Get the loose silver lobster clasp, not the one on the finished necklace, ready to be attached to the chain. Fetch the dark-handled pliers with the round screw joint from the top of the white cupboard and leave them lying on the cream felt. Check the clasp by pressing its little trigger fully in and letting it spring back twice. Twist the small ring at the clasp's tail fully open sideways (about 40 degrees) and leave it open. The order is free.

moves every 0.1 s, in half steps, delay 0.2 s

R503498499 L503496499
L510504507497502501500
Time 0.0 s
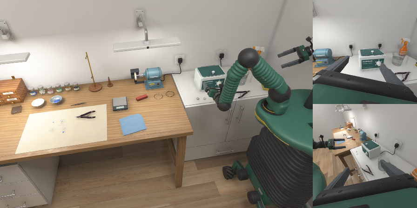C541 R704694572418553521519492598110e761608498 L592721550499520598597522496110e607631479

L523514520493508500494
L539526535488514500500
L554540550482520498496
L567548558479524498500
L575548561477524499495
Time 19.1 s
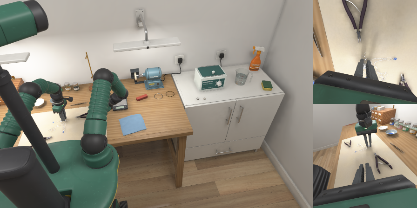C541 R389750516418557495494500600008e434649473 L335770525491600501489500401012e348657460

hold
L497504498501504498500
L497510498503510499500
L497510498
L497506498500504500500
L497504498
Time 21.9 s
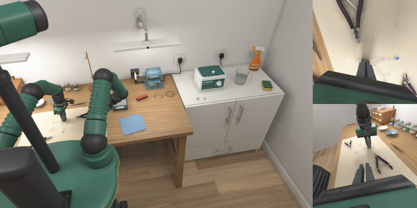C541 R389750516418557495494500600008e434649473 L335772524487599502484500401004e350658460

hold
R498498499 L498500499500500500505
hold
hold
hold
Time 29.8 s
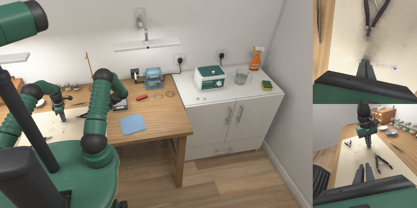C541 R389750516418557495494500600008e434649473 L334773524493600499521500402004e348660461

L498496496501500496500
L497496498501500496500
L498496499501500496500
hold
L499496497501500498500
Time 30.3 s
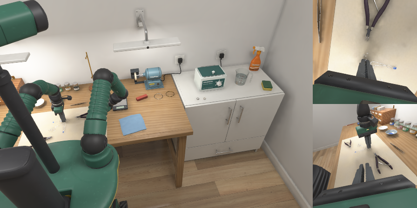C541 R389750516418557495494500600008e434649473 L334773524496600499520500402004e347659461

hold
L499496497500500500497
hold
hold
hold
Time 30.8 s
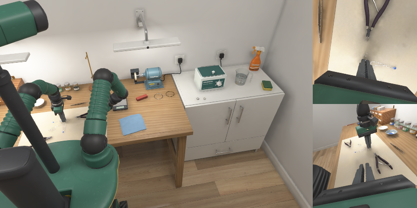C541 R389750516418557495494500600008e434649473 L334772524496600500520500402001e347658461

hold
hold
L499498497501500498509
L499498497501500498492
Le486500503
Le476498503
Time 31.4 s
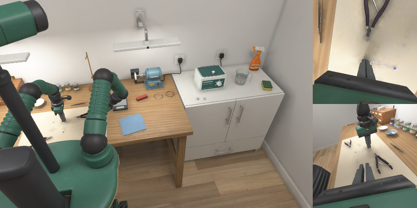C541 R389750516418557495494500600008e434649473 L334772524497600500521501402002e346658461

L497498498e468498505
L497498498499500502500e472500503
L497496498499500509500e497508505
L499496497496500517500
L502494497495500526500
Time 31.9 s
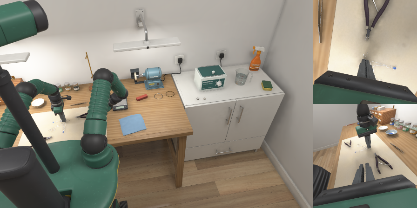C541 R389750516418557495494500600008e434649473 L334772524495600499520500402001e341657461

L503492499495500530500e547532502
L502494501495500526500
L498496499497500519500
L498498496
L499500497499500504500
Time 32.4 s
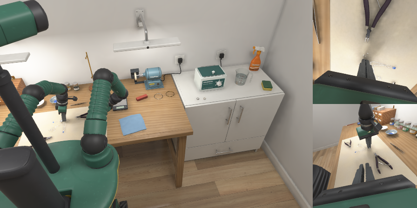C541 R389750516418557495494500600008e434649473 L334772524473596495520500402001e351663461

L498502496
L497502498
L495502497
L493502496
L491502496
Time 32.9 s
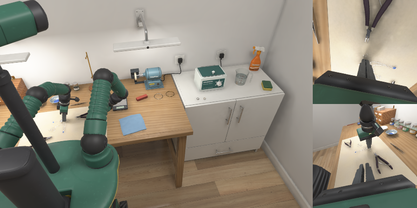C541 R389750516418557495494500600008e434649473 L334772524471596495520501402001e352664461

hold
L493502496
L493502496
hold
hold
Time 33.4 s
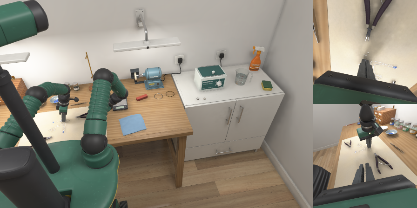C541 R389750516418557495494500600008e434649473 L333772524471596495520501402001e352664461

hold
L495502497501500503500
L495502497498500506500
L495502497497500508500e501516503
L493502496498500506500e494512506
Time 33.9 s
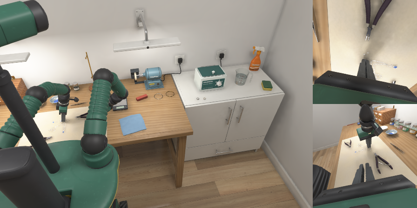C541 R389750516418557495494500600008e434649473 L333772524469595494520501402001e353665461

hold
L495504497499500502500
hold
hold
L498500496
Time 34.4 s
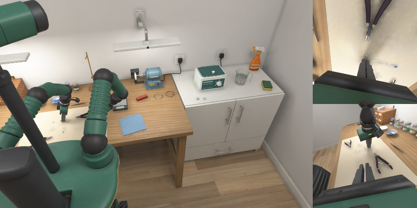C541 R389750516418557495494500600008e434649473 L333772524466594494520501402001e352666462

L499498497
L502494497
L504492498
L506494499
L507496500
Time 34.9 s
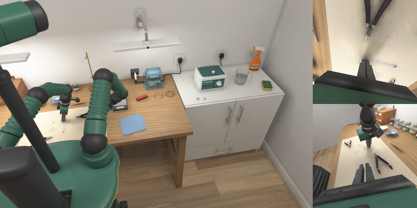C541 R389750516418557495494500600008e434649473 L333771524466594493520500402001e353665462

L506500499
L501502498
L499504497
L498504496
hold
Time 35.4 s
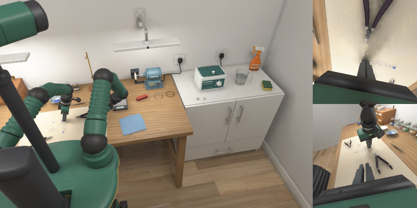C541 R389750516418557495494500600008e434649473 L334772524466594493520500402001e353666462

L495504497
L493504496
L491504496
hold
L492504494
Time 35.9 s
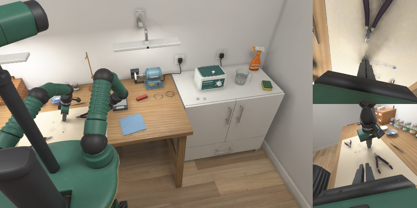C541 R389750516418557495494500600008e434649473 L334772524466594494520501402001e353666462

L493502496
L492502494
hold
hold
hold
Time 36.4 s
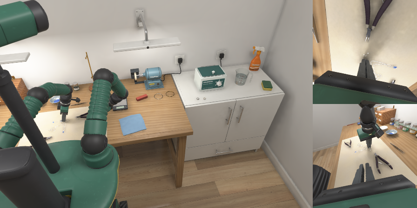C541 R389750516418557495494500600008e434649473 L333772524467594494520501402001e352666462

R497496498 L495500497
R489494498499500502500 L496488495
R479490498499498504500 L499472494
R468484498499496504500 L511458491502502494500
R456478497500494507500 L524452485503502488500
R446474498499494509500 L535450480503502481500
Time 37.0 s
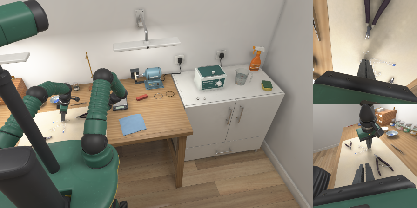C541 R384748516417555493492500600008e433649473 L335766523469595495519501402001e352661460

R442474498499494509500 L539450478503504478500
R443476499499494509500e475508505 L541450477503504478500
R451480499500494507500 L541450477503502478500
R461486498500496507500 L544450476503502478500
R469492496 L541450477503502478500
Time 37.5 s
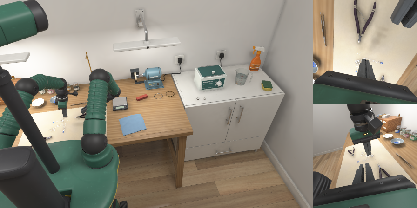C541 R372743517414549488486500599008e428650474 L344755518485599498517501401001e349645453

R474498495501498503500 L535456480502502482500
R474502495 L527466484502502487500
R476506496 L515480491501502491500
R481506497 L506492494
R481508497
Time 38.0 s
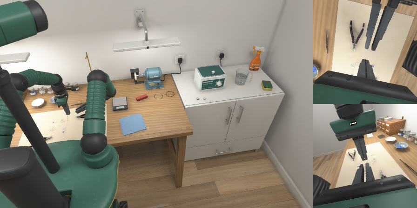C541 R365744516413547486485500599008e426652474 L353746514499600501515501401001e345635447

R480508494
R482506495
R484504495
R491502496
hold
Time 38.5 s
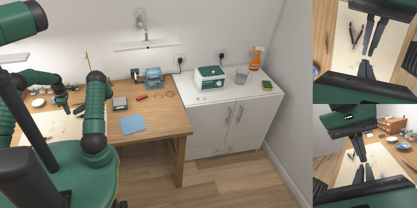C541 R360746515413547486485500599008e424653475 L353746514500600501515501401001e345635447

hold
hold
hold
hold
hold
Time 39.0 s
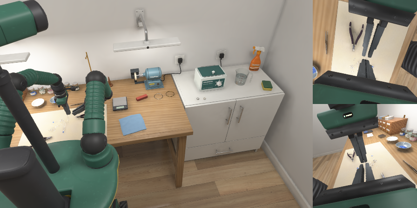C541 R360746515413547487485500599008e424653475 L353746514500600501515501401001e345635447

hold
hold
hold
hold
hold
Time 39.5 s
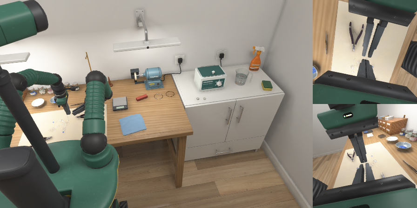C541 R360746515413547487485500599008e424653475 L353746514500600501515501401001e345635447

hold
hold
hold
hold
hold
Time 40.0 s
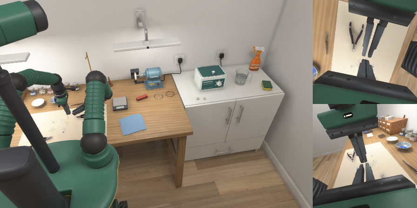C541 R360746515413547487485500599008e424653475 L353746514500600501515501401001e345635447

hold
hold
hold
hold
hold
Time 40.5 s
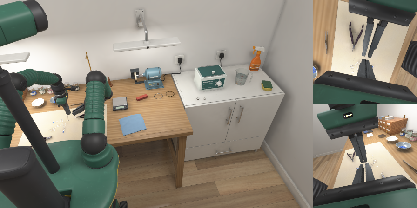C541 R360746515413547487485500599008e424653475 L353746514500600501515501401001e345635447

hold
hold
hold
hold
hold
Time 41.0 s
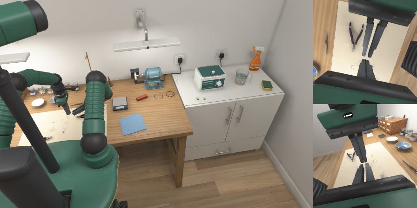C541 R360746515413547487485500599008e424653475 L353746514500600501515501401001e345635447

hold
hold
hold
hold
hold
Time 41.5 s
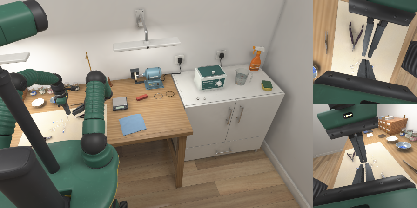C541 R360746515413547487485500599008e424653475 L353746514500600501515501401001e345635447

hold
hold
hold
hold
hold
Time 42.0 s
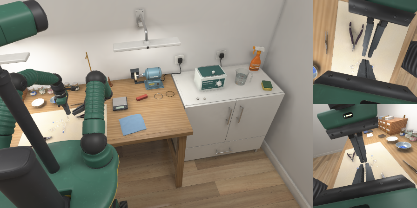C541 R360746515413547487485500599008e424653475 L353746514500600501515501401001e345635447

hold
hold
hold
hold
hold
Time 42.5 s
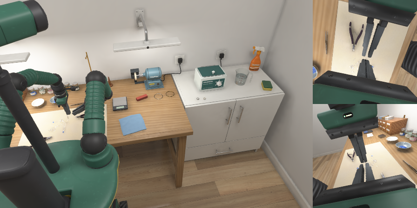C541 R360746515413547487485500599008e424653475 L353746514500600501515501401001e345635447

hold
hold
hold
hold
hold
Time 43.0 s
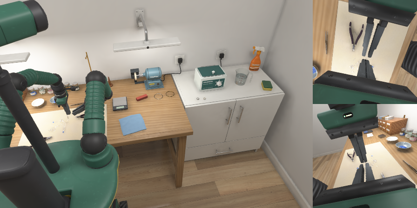C541 R360746515413547487485500599008e424653475 L353746514500600501515501401001e345635447

hold
R492498497502500497500
R488500497503500492500
R489500495
R492500497
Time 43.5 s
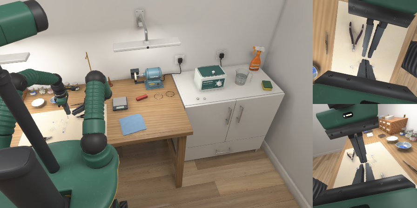C541 R359747515414550487485499599008e423652474 L353746514500600501515501401001e345635447

R494500498
R495500497
hold
hold
hold
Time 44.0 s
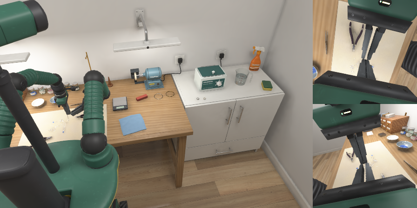C541 R357747515414550487485500599008e422652474 L353746514500600501515501401001e345635447

hold
hold
hold
hold
R498498499
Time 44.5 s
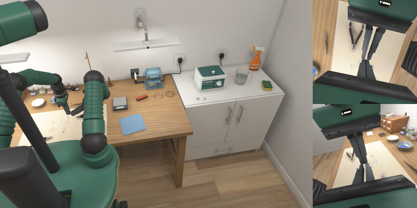C541 R357747515414550487485500599008e422652474 L353746514500600501515501401001e345635447

hold
R499498497
hold
hold
hold
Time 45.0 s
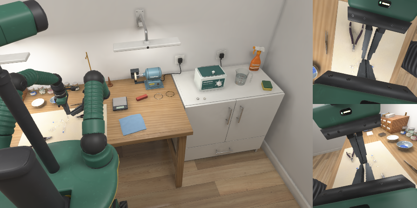C541 R357748515414550487485500599008e422652474 L353746514500600501515501401001e345635447

R498498499501502498492
hold
R499496497500500500500
hold
hold
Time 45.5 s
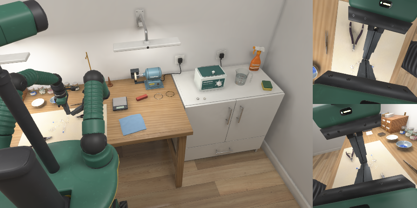C541 R357748515414550488486499599000e422652474 L353746514500600501515501401001e345635447

hold
L499498497500500500510
L499498497500500500507
hold
hold
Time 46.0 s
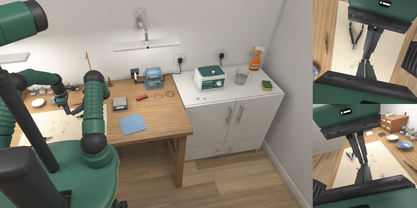C541 R357747515414550488485499599000e422652474 L353746514500600501515501401007e345635447

hold
hold
hold
hold
hold
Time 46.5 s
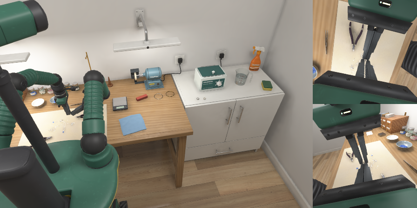C541 R357747515414550488485499599000e422652474 L353746514500600501515501401007e345635447

L499496497
hold
hold
hold
L498498499500500493500
L501500498503500485500
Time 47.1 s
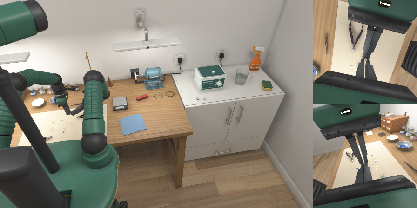C541 R357747515414550488485499599000e422652474 L353746514500600501515501401007e345635447

L499500497504500476500
L499502497505500470500
L498502499505500467500
L501502498504500464500
L501502498505500463500
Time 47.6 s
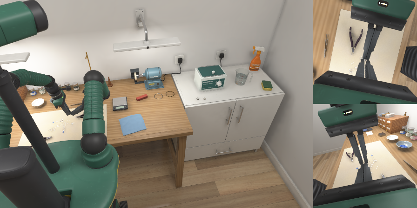C541 R357747515414550488485499599000e422652474 L353747514521598504515501401007e334634448

L501504498504500464500
L501502498505500470500
L501500498504500476500
L503498499503500485500
L503496499501500491500
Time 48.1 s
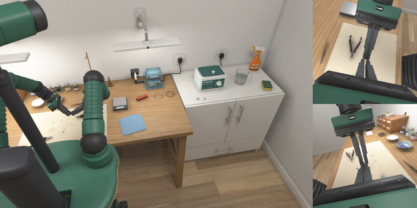C541 R357747515414550488485499599000e422652474 L354748514546588507515500401007e319637449

hold
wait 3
L502498497
hold
hold
L501496498
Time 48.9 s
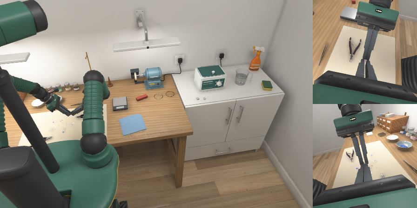C541 R357747515414550488485499599000e422652474 L354748514550586508515500401007e316638449

hold
hold
L501498498500500500497
hold
hold
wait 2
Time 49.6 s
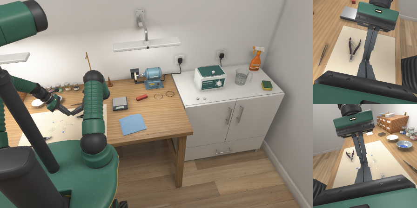C541 R357748515414550488485499599000e422652474 L354748514550586508515500401002e317638449

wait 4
R500496500506496502500
R500496500515492503500
R500496500524486504500
R499496502530482505500
R499496502533482505500
R499496502533482505500
